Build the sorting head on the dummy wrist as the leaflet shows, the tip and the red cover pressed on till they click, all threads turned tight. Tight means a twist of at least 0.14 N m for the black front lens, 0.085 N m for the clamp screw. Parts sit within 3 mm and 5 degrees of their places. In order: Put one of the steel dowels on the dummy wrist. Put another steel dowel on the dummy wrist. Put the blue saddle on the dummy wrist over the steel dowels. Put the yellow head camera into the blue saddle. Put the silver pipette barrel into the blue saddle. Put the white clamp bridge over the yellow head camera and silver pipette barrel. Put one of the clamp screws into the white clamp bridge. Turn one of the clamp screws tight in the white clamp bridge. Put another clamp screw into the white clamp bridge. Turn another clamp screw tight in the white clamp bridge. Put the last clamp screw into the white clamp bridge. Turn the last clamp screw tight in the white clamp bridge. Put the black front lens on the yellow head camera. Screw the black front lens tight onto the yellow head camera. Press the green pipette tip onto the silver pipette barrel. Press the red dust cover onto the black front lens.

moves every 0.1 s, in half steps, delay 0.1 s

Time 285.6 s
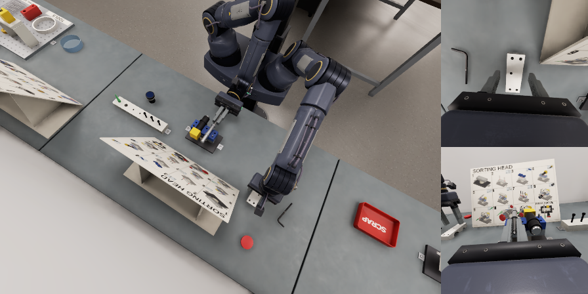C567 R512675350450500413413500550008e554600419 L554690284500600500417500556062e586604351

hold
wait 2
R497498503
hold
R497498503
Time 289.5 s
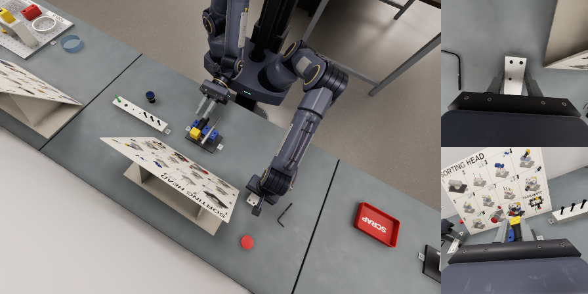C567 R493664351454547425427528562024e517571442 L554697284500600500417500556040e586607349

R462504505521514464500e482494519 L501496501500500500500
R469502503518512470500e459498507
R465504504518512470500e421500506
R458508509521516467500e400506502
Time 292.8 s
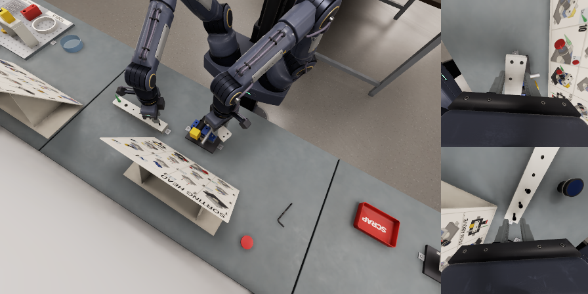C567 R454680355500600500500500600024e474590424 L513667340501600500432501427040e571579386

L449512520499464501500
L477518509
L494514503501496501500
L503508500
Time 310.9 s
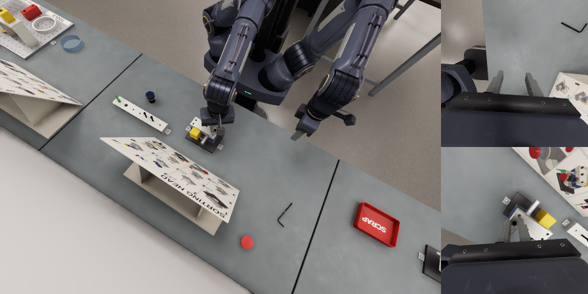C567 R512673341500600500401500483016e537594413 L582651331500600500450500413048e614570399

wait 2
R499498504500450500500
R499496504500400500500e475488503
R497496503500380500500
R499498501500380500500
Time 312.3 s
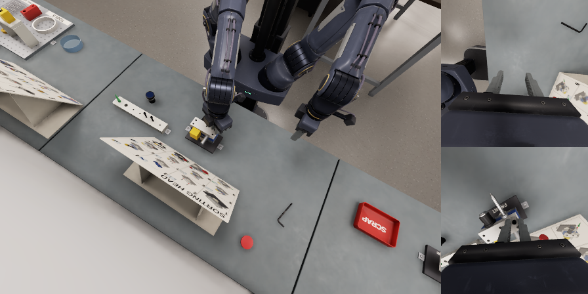C567 R512673341500600500576500435016e516587415 L582651331500600500450500413048e614570399

R499498501500378500500
R500498503500378500500
R500498503500378500500
R500500503500378500500e470504499
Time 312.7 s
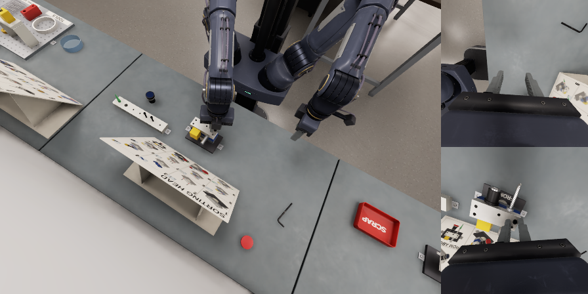C567 R512673341500600500598500519016e508587415 L582651331500600500450500413048e614570399

R500498503500380500500
R500498503499378501500
R497498503499378501500
R499500504500380500500
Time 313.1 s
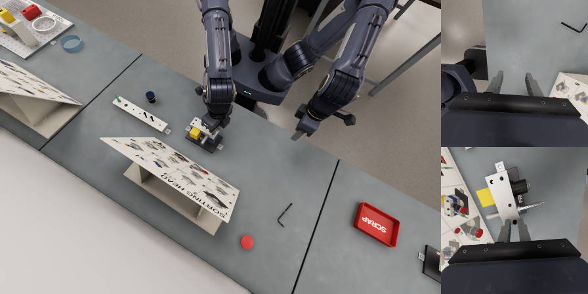C567 R512673341500600500546500589016e501588415 L582651331500600500450500413048e614570399

R500498503500378500500
R500498503500380500500
R500498503500380500500
R500500503500380500500e476512496
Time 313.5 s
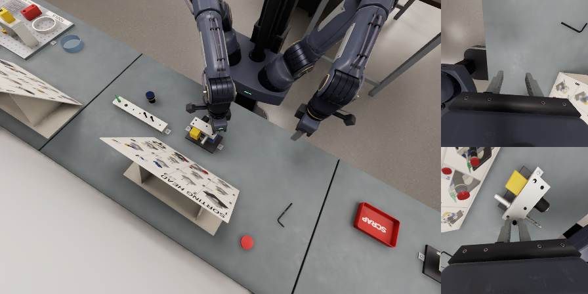C567 R512673341500600500470500595016e496589414 L582651331500600500450500413048e614570399

R499500501500378500500
R500500503500376500500
R500498503499378499500
R500498503499386499484
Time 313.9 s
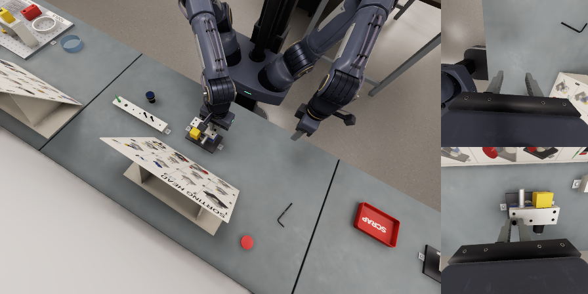C567 R512673341500600500407500536016e490592413 L582651331500600500450500413048e614570399

R499498501500428500500
R499498501500472500500
hold
hold
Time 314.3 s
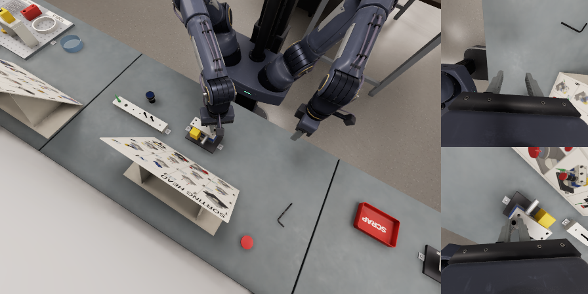C567 R512673341500600500402500482008e486594413 L582651331500600500450500413048e614570399

hold
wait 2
R497500503500550500500
R497500503500600500500
R497500503501624501500
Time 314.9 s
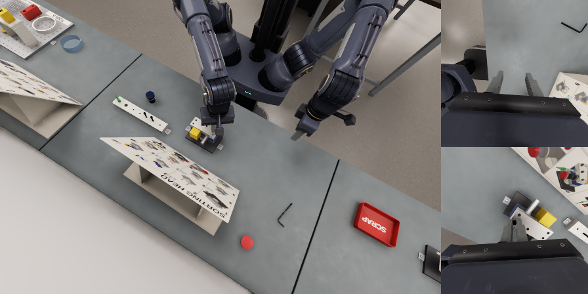C567 R512673341501600500400501495008e487594413 L582651331500600500450500413048e614570399

R497500503501622501500
R497500503500622500500
R497500503499620501500e535484504
R499500501501622501500
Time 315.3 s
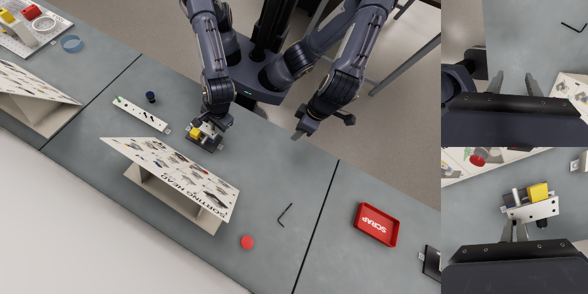C567 R512673341501600500443501582008e494590414 L582651331500600500450500413048e614570399

R499500501501620501500
R499500501500622500500
R499500501499624501500
R499500501500620500500
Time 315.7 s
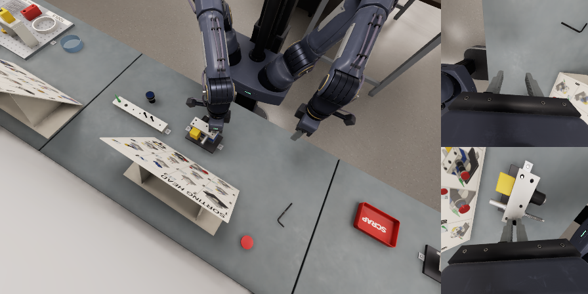C567 R512673341500600500518500598008e500588414 L582651331500600500450500413048e614570399

R499500501500622500500
R499500501500622500500e542496500
R497500500500620500500
R497500500499622501500
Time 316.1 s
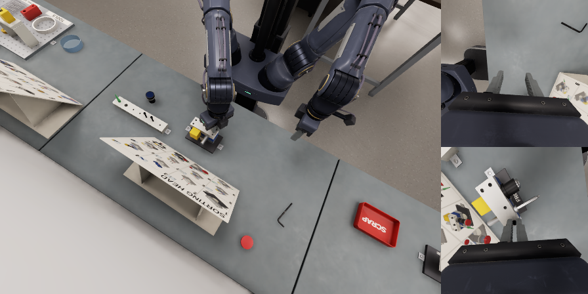C567 R512673341501600500588499548008e507587415 L582651331500600500450500413048e614570399

R497500500499622501500
R497500500500622500500
R497500500500622500500
R497500500500622500500
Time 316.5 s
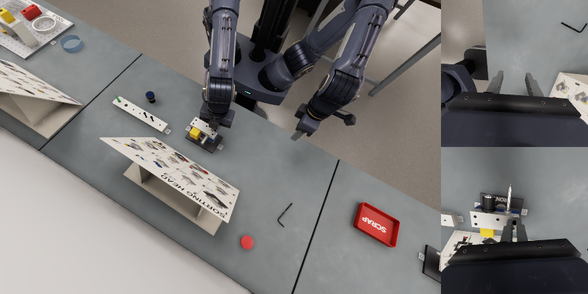C567 R512673341501600500587500451008e516587415 L582651331500600500450500413048e614570399

R497500500499624501500
R497500500499620501500
R497500500500622500500e545514494
R496500501500622500500
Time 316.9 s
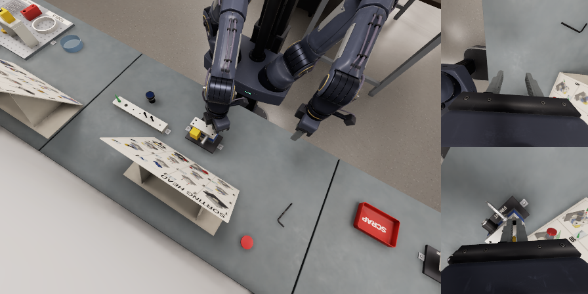C567 R512673341501600500516500401008e525589414 L582651331500600500450500413048e614570399

R496500501500622503500
R496500501500622503500
R496500501500622500500
R496500501500620500500
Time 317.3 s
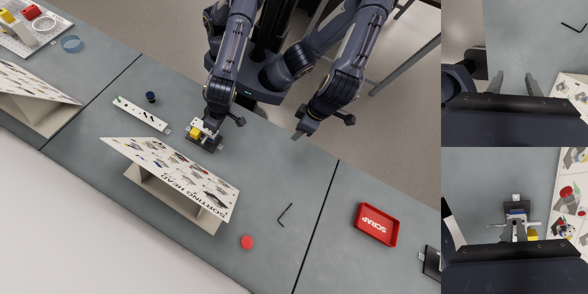C567 R512673341500600500433500426008e532592413 L582651331500600500450500413048e614570399

R496500501500614500510
R497498503500570503508
R497498503500526503500
hold
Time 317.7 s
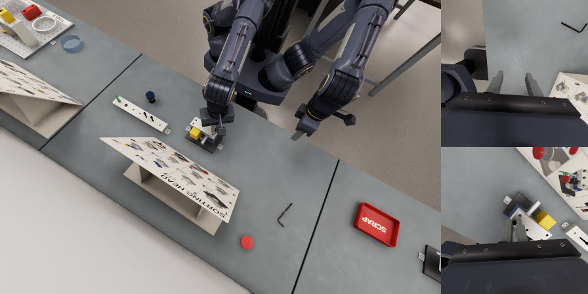C567 R512673341500600500402500483008e537594413 L582651331500600500450500413048e614570399

hold
hold
hold
hold
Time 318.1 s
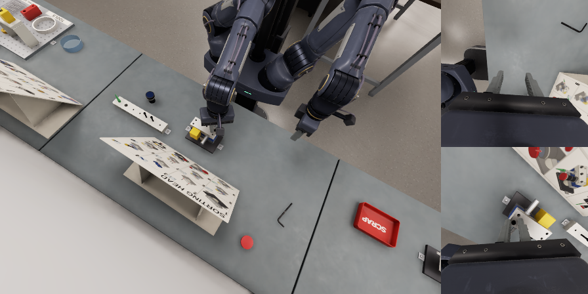C567 R511673341500600500402500482016e537594413 L582651331500600500450500413048e614570399

R500500503
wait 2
R500498503500450500500
R500498503500400500500e476488502
R499498501499380499500
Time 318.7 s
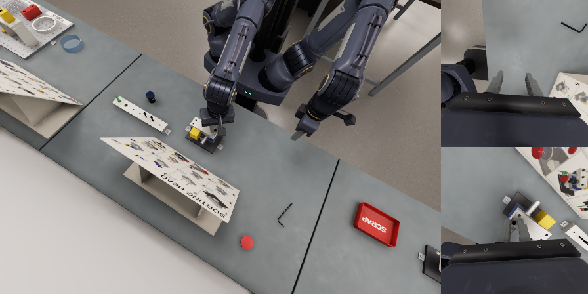C567 R512673341500600500405500469016e536593413 L582651331500600500450500413048e614570399

R499500501500380500500
R499498504500380500500
R500498503500378500500
R500498503500380500500
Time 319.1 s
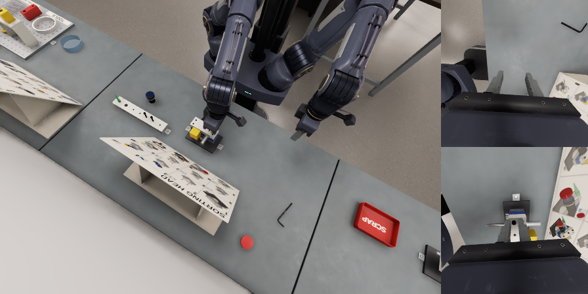C567 R512673341500600500475500403016e526589414 L582651331500600500450500413048e614570399

R500498503500380500500
R497498503499376499500e466492503
R497498503499380499500
R500498503499380501500
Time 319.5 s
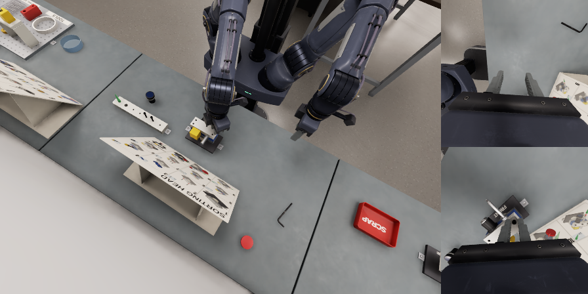C567 R511673341500600500551500414016e520588414 L582651331500600500450500413048e614570399

R500498503499380501500
R500500503500380500500
R500498503500378500500
R500498503500380500500
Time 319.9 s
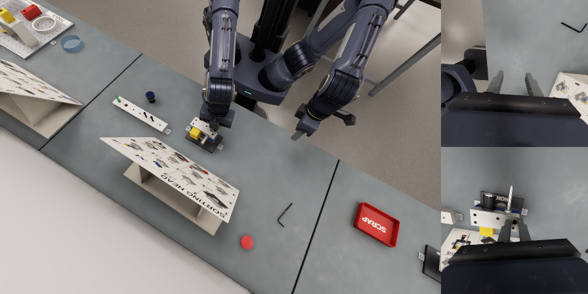C567 R512673341500600500600500496016e510587415 L582651331500600500450500413048e614570399

R500498503500378500500
R499498501499378501500
R499498501499380501500
R499500504500380500500e473506499
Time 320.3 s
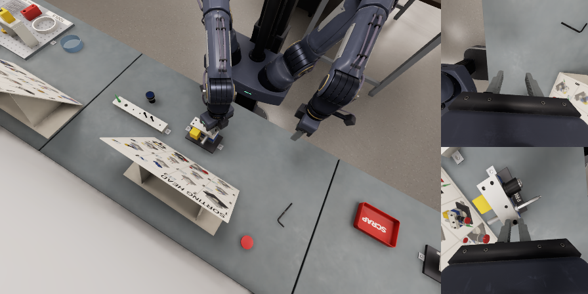C567 R512673341500600500572500569016e504587415 L582651331500600500450500413048e614570399

R499500504500380500500
R500498503500380500500
R500498503500378500500
R500500503500380500500
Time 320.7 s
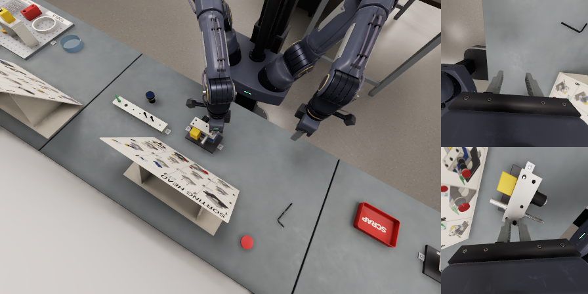C567 R512673341500600500481500598016e496589414 L582651331500600500450500413048e614570399

R500500503499378501500
R500498503497376500500
R500498503500378500500
R499498501500378500500
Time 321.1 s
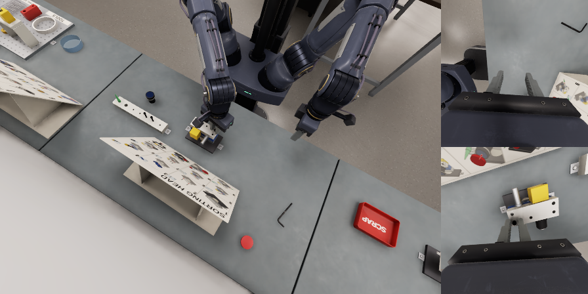C567 R512673341500600500411500546016e490592413 L582651331500600500450500413048e614570399

R499500501500388500484
R500498503500428500500
hold
hold
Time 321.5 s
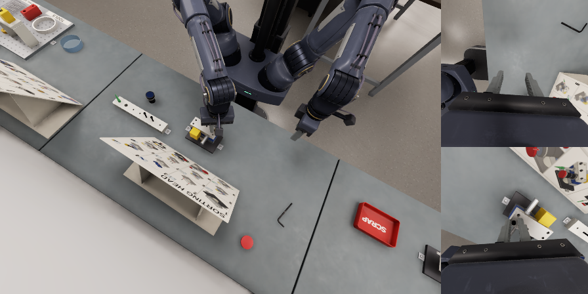C567 R512673341500600500402500482008e486594412 L582651331500600500450500413048e614570399

hold
hold
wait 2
R497498503500550500500
R497500503499600499500e527484504
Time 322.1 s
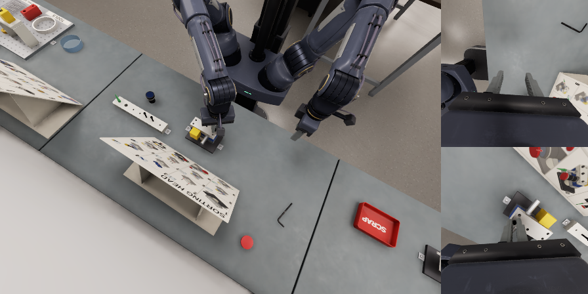C567 R512673341500600500401500483008e486594412 L582651331500600500450500413048e614570399

R497500503500618500500
R497500503500622500500
R497500503500622500500
R497500503501620501500
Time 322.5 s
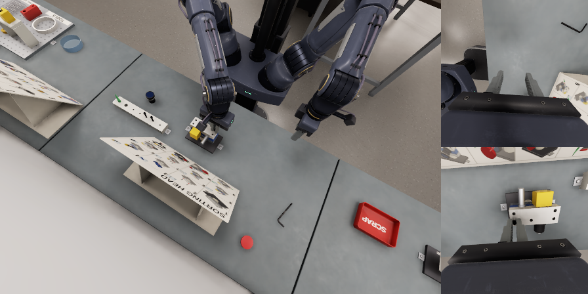C567 R512673341501600500426501568008e493590414 L582651331500600500450500413048e614570399

R499500501501620501500
R499498501500622500500
R499498501499622501500
R499498501500622500500
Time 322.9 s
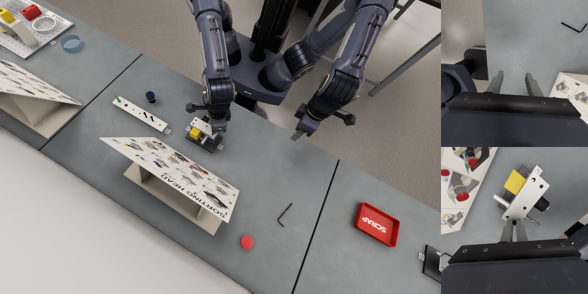C567 R512673341501600500507500600008e499588414 L582651331500600500450500413048e614570399

R499498501500620500500
R499500501500622500500e541494498
R499498501500622500500
R499498501500622500500
